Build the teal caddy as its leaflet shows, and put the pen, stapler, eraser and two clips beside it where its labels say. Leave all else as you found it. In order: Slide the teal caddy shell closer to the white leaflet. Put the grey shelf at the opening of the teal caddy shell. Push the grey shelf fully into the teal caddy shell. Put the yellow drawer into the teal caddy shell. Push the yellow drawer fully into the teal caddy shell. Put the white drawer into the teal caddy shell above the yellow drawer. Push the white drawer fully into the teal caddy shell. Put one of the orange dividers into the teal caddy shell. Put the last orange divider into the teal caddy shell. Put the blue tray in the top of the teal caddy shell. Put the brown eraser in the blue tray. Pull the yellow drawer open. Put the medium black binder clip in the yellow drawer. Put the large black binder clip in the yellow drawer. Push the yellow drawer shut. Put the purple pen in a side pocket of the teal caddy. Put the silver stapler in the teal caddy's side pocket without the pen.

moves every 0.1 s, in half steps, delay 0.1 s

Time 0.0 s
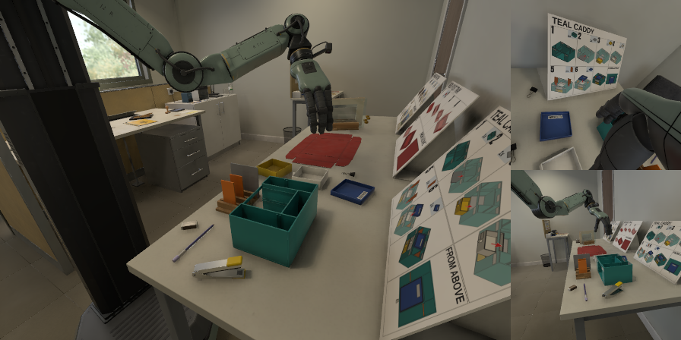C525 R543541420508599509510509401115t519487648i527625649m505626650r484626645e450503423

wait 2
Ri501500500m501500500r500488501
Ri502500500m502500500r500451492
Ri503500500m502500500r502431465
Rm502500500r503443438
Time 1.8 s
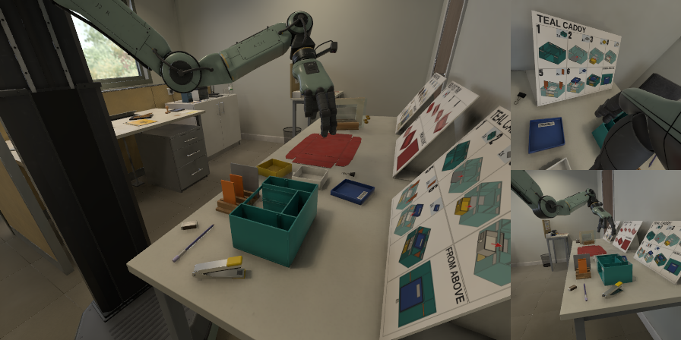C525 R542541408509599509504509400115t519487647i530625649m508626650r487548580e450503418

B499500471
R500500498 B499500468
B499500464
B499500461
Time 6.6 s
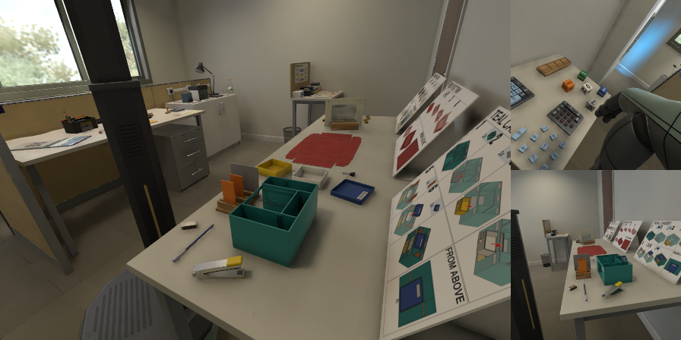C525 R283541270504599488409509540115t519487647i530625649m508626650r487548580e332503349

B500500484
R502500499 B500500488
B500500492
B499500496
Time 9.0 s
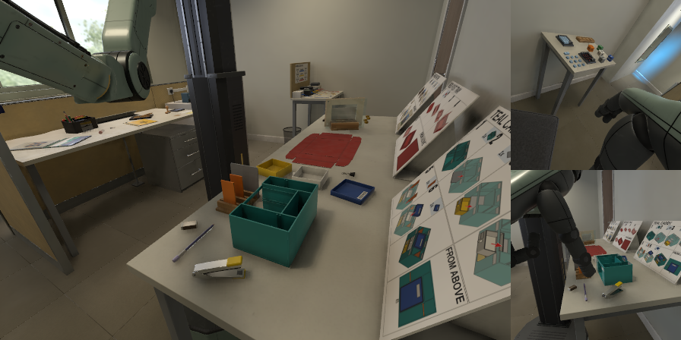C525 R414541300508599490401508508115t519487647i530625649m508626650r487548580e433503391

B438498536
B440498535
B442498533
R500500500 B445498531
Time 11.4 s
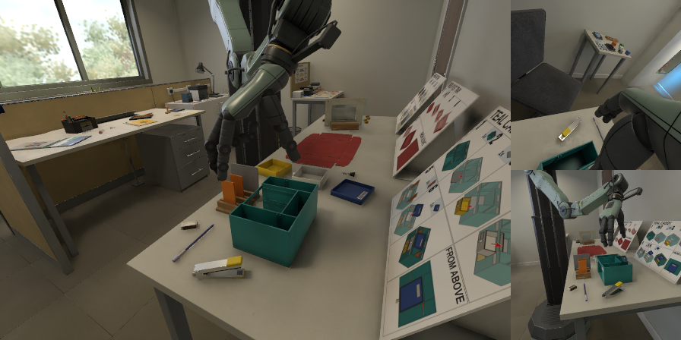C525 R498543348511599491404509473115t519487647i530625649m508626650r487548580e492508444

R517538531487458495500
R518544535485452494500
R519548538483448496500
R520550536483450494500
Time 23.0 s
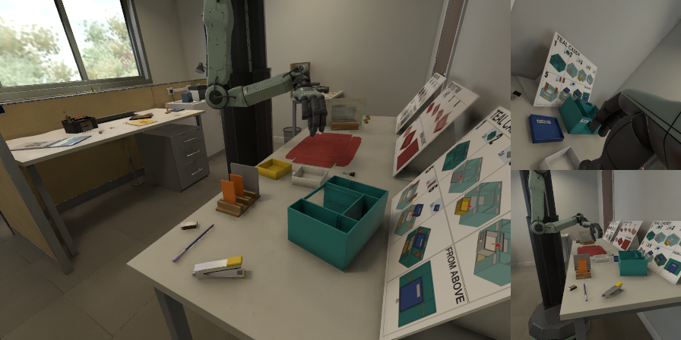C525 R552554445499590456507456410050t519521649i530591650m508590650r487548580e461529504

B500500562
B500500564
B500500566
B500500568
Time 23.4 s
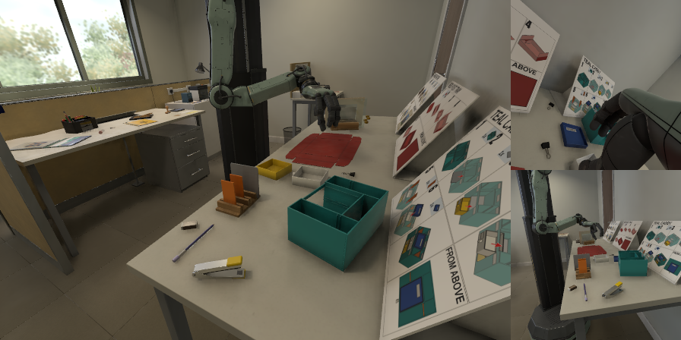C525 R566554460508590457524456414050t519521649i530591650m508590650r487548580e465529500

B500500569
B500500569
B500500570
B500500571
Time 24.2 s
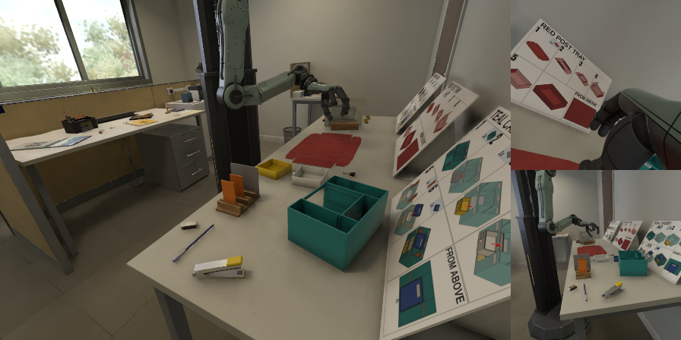C525 R584554499524590463557456430050t519521649i530591650m508590650r487548580e476529496

B500500570
B500500570
B500500570
B500500569
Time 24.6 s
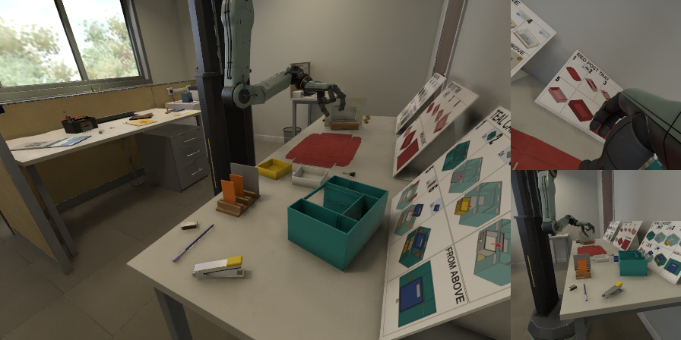C525 R586554522532590469570456444050t519521649i530591650m508590650r487548580e482529495

B500500566
B500500565
B500500564
B500500562
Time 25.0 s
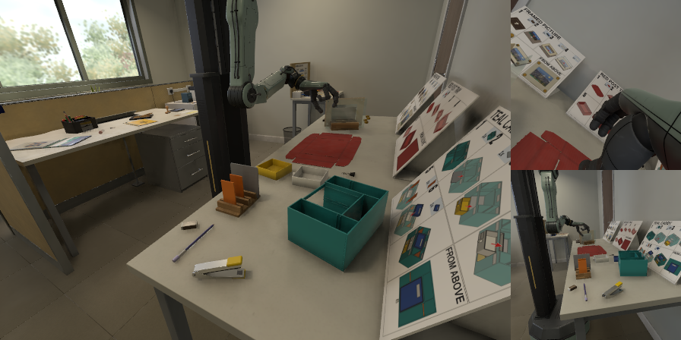C525 R584554545538590477581456461050t519521649i530591650m508590650r487548580e487529496

B500500560
B500500557
B500500555
B500500553
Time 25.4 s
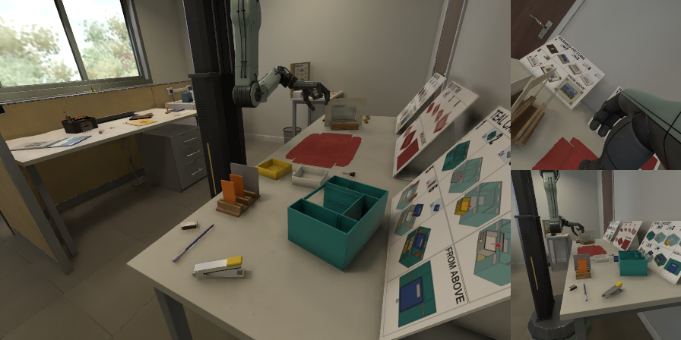C525 R579554561541590484586456475050t519521649i530591650m508590650r487548580e492529498

B500500550
B500499547
B500499544
B500499541
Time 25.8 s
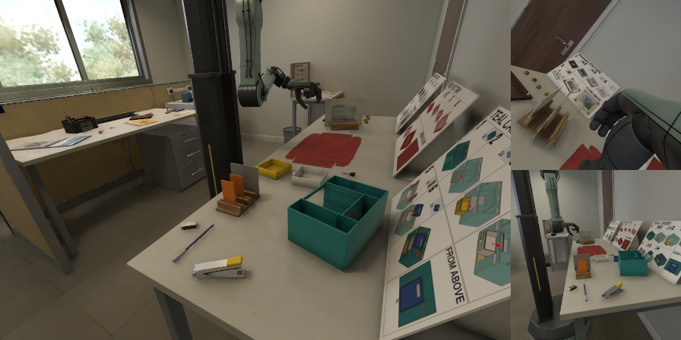C525 R571554577543590491589456489050t519521649i530591650m508590650r487548580e495529499

B500499537
B500499534
R500500498 B500499531
B500499527
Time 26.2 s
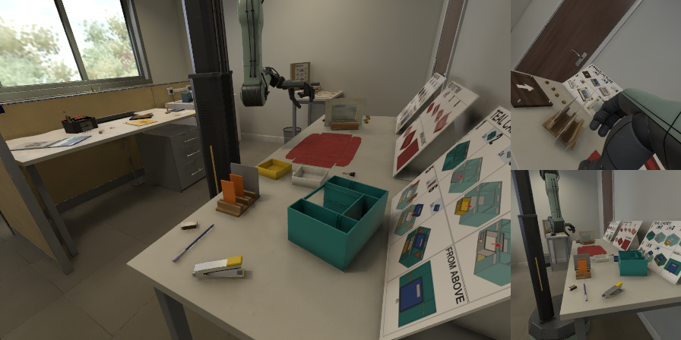C525 R565554585544590495590456498050t519521649i530591650m508590650r487548580e498529501

B501499523
B501499520
B500499516
B500499512
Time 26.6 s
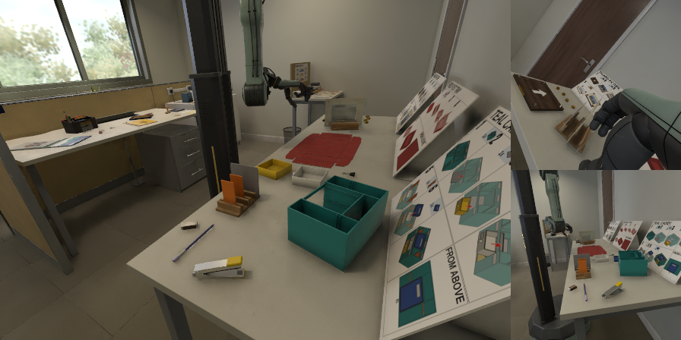C525 R561554591544590498590456505050t519521649i530591650m508590650r487548580e499529502

B500499508
hold
B496499501
B486499500
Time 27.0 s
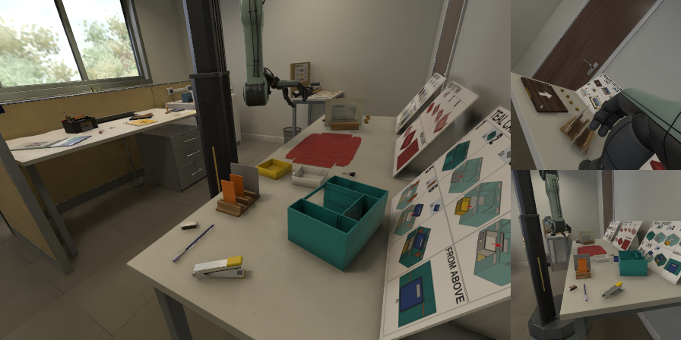C525 R560554592544590499590456506050t519521649i530591650m508590650r487548580e499529502

B472500498
B460500493
B454500493
B456500494
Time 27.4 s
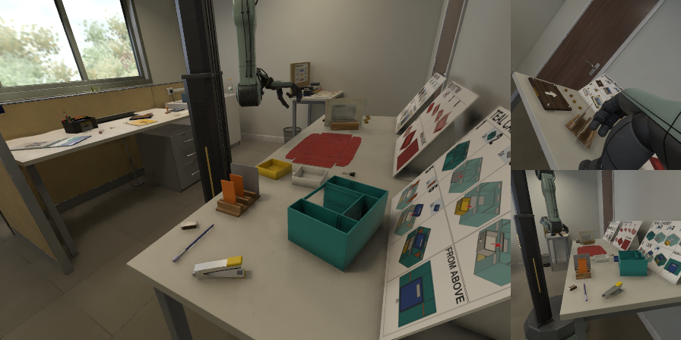C525 R546554594544590499590456507050t519521649i530591650m508590650r487548580e483529504

B463500494
R506502500500500500500 B476500495
B490500495
B499500495
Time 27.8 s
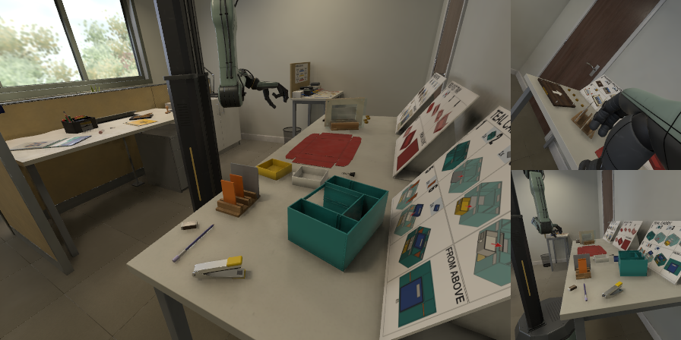C525 R532554595545589499589455506050t519521649i530591650m508590650r487548580e472529505

B501500495
B500500493
B500500489
B500500484
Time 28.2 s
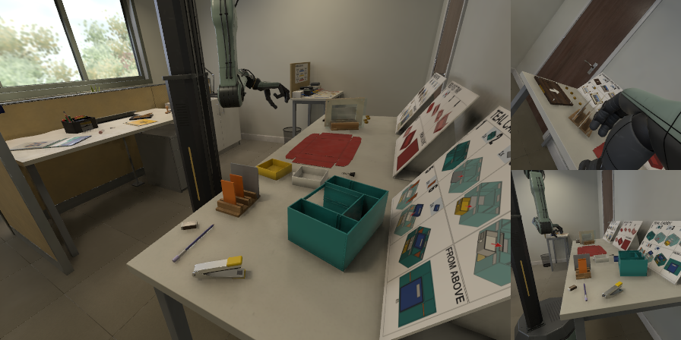C525 R535554593544590497590456503050t519521649i530591650m508590650r487548580e472529504

B500500480
R504500499 B500500476
R502500499 B500500472
B500500469
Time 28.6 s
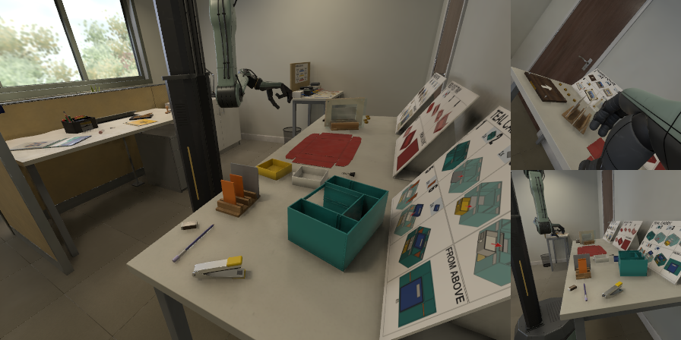C525 R540554586544590494590456497050t519521649i530591650m508590650r487548580e470529503

B500500465
B500500461
B499500458
B499500456
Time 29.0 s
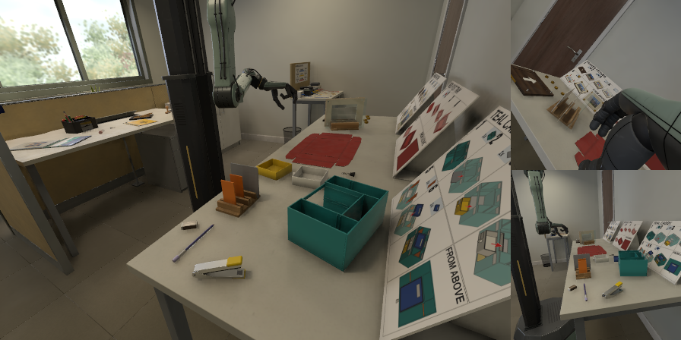C525 R545554578543590490589456488050t519521649i530591650m508590650r487548580e467529501

B500500453
B500500449
R500500498 B500500447
B500500445
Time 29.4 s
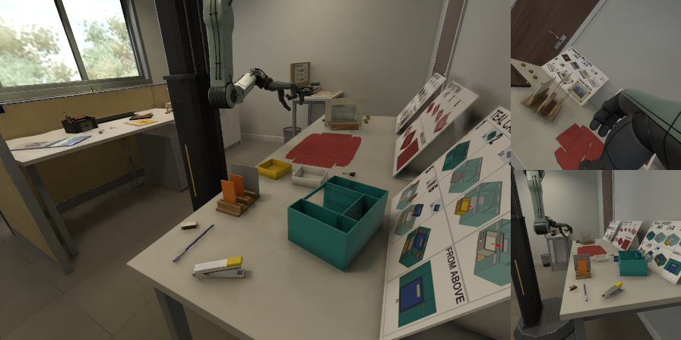C525 R552554564541590484586456475050t519521649i530591650m508590650r487548580e464529499

B500500442
R500500500 B499500439
B499500438
B500500436
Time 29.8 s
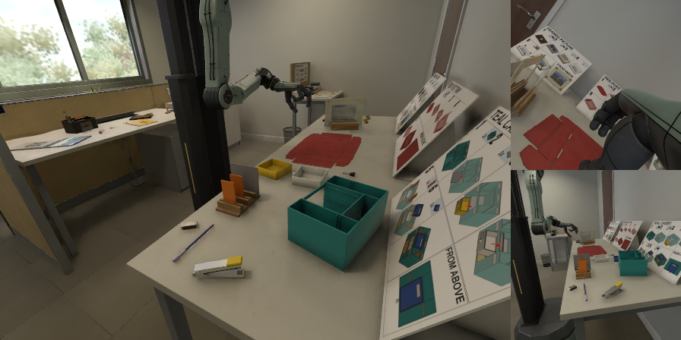C525 R557554545538590477580456460050t519521649i530591650m508590650r487548580e459529498

B500500434
B500500433
B499500432
B499500431
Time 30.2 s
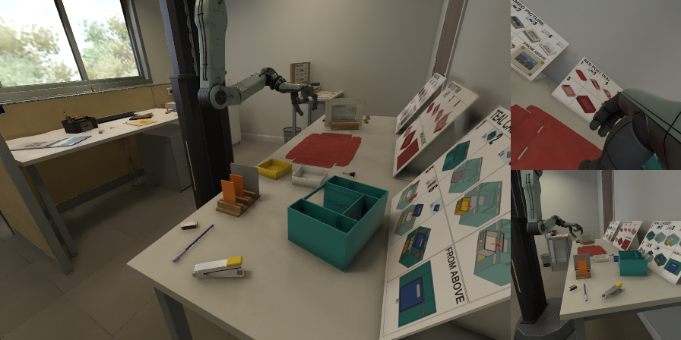C525 R559554524532590469570456445050t519521649i530591650m508590650r487548580e453529498

B500500429
B500500429
R500500498 B500500429
B499500429
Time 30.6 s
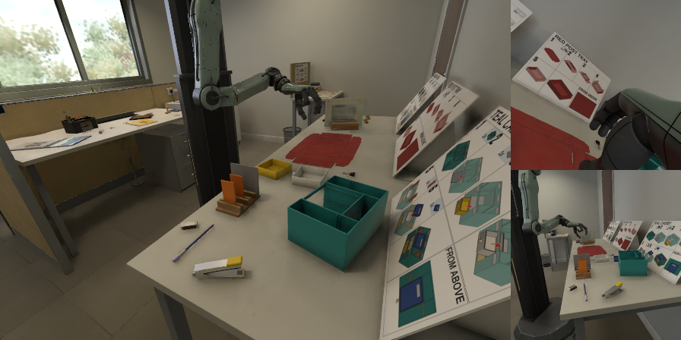C525 R556554502525590463557456431050t519521649i530591650m508590650r487548580e447529499

B499500428
B500500428
R500500500 B500500428
B500500430
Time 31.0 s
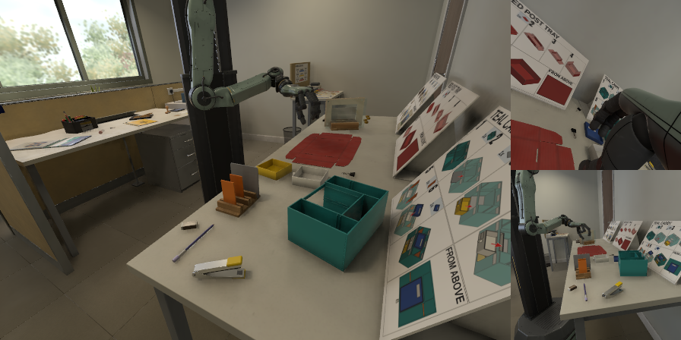C525 R549554480516590459540456420050t519521649i530591650m508590650r487548580e441529501

B500500431
B500500432
B499500432
B499500433
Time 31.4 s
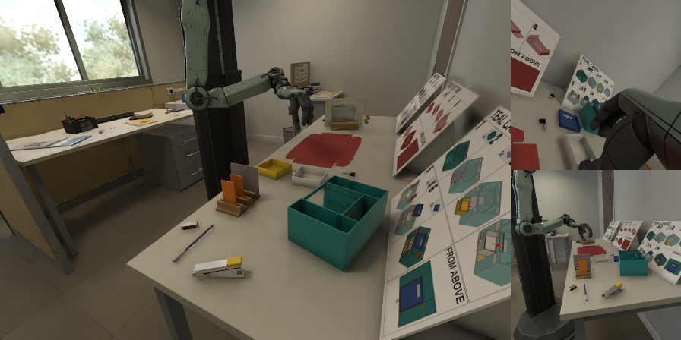C525 R535554458506590456520456413050t519521649i530591650m508590650r487548580e436529504

B500500435
B500500437
B500500439
B500500441
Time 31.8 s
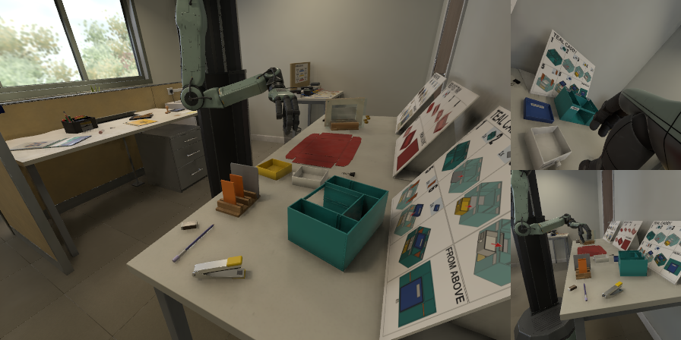C525 R523554446498590456505456410050t519521649i530591650m508590650r487548580e433529508

B500500443
B499500446
B499500449
B500500451
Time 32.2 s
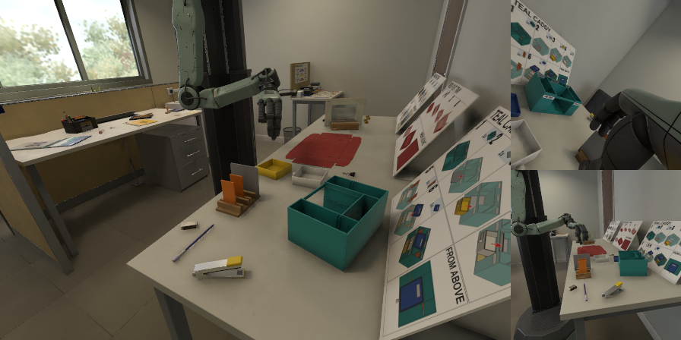C525 R506554434490590457488456411050t519521649i530591650m508590650r487548580e430529512

B500500454
R500500500 B500500457
B500500460
B500500463
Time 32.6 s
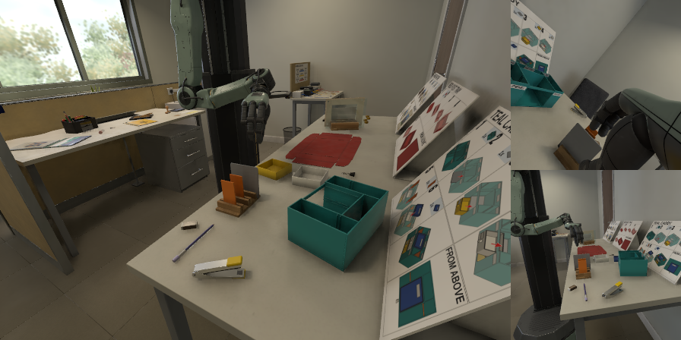C525 R494554428484590458476456414050t519521649i530591650m508590650r487548580e428529515

R502500500 B500500467
B500500471
B500500474
B500500477
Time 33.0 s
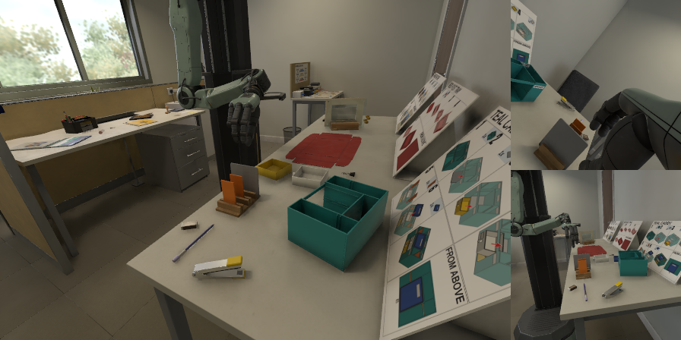C525 R486554425481590460469456416050t519521649i530591650m508590650r487548580e428529517

B500500481
B500500485
B500500488
B500500492
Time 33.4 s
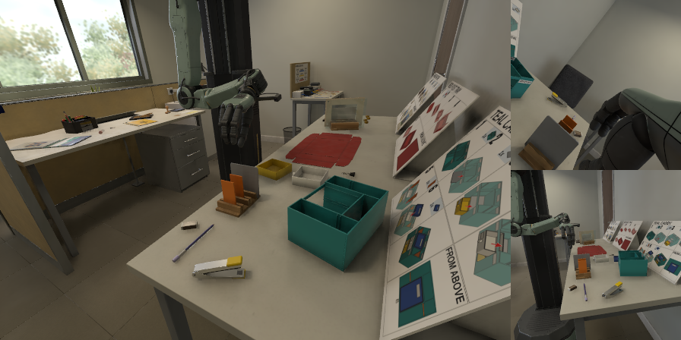C525 R480554423479590461464456418050t519521649i530591650m508590650r487548580e427529519

hold
hold
R501502496
R502512476500496500500
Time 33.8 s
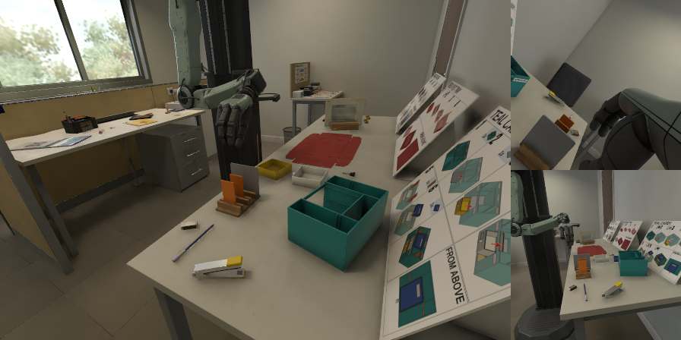C525 R479554423478590461464456418050t519521649i530591650m508590650r487548580e428529519

R505520456500494500500
R503520453500494502500
R503516462500494502500
R503510480
